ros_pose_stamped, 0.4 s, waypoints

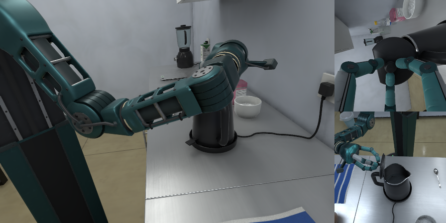R 388 399 295, -49 80 -35, -35 -55 -76, 26, tips 0 -23 151, 18 11 150, -17 10 150. Camera 632 -101 436, -62 66 -43, 76 65 -10
pose: {position: {x: 0.3884, y: 0.3993, z: 0.2953}, orientation: {x: -0.820, y: 0.029, z: 0.318, w: 0.475}}
gripper: {position: 0.0258}
thumb: {thumb_x: 0.0000, thumb_y: -0.0228, thumb_z: 0.1510}
index: {index_x: 0.0183, index_y: 0.0106, index_z: 0.1502}
middle: {middle_x: -0.0171, middle_y: 0.0099, middle_z: 0.1504}

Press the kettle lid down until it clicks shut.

pose: {position: {x: 0.3873, y: 0.4003, z: 0.2952}, orientation: {x: -0.820, y: 0.029, z: 0.318, w: 0.476}}
gripper: {position: 0.0369}
thumb: {thumb_x: 0.0000, thumb_y: -0.0267, thumb_z: 0.1529}
index: {index_x: 0.0235, index_y: 0.0130, index_z: 0.1527}
middle: {middle_x: -0.0237, middle_y: 0.0135, middle_z: 0.1529}
